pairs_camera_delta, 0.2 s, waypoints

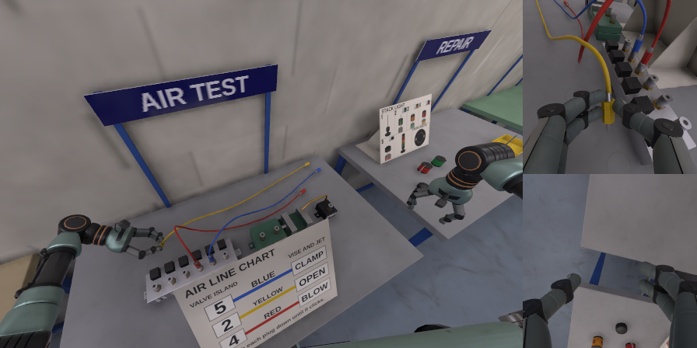R 546 123 619, 8 68 73, -67 -50 55, 69, tips 0 -44 146, 12 42 147, -12 42 147. L -355 246 654, 85 34 40, 13 60 -79, 7, tips 0 11 144, 12 -13 146, -12 -14 147. Base. Camera 739, 0 -69 -73

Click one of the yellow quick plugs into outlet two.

R: position x=+0 y=+0 z=+0 rotation rx=+0.1 ry=+0.1 rz=-0.2 grip=-1 thumb thumb_x=+0 thumb_y=+0 thumb_z=+0 index index_x=+0 index_y=+0 index_z=+0 middle middle_x=+0 middle_y=+0 middle_z=+0 | L: position x=+21 y=+10 z=-54 rotation rx=+8.6 ry=+8.4 rz=-14.1 grip=-7 thumb thumb_x=+0 thumb_y=-28 thumb_z=-17 index index_x=+0 index_y=+22 index_z=-11 middle middle_x=+0 middle_y=+25 middle_z=-12 | base forward=+0 left=+1 turn_left=+0.0
